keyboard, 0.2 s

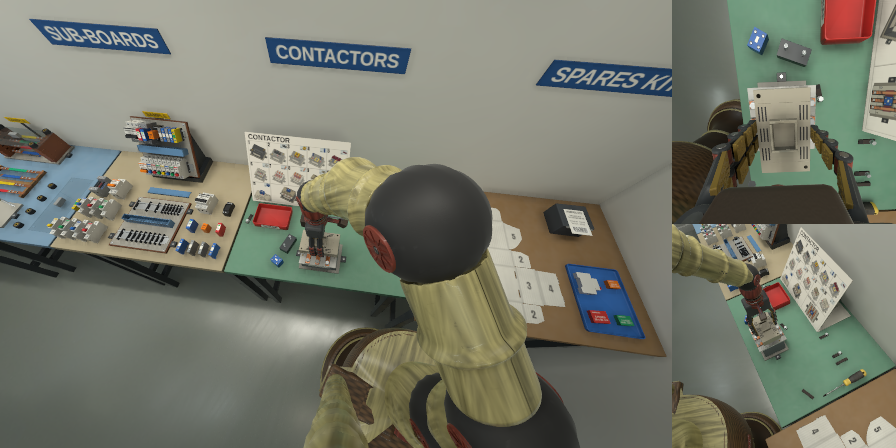R -55 784 352, 0 100 0, 14 0 99, 80. Camera 933, 0 88 47, 100 0 0

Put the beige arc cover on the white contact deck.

> a1 f6 s1 x4
